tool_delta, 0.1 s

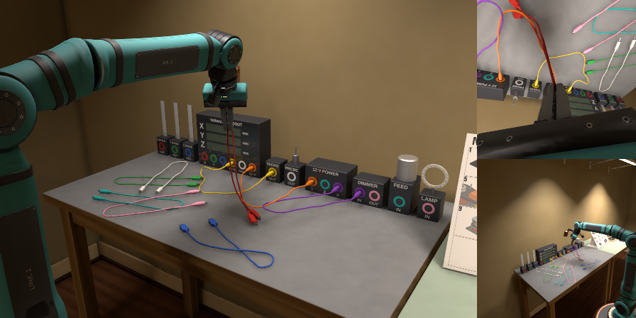R -38 322 1170, 3 94 34, -100 0 9, 3. Camera 561, -1 34 94, 100 3 0

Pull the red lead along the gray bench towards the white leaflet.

R494497448504500512497
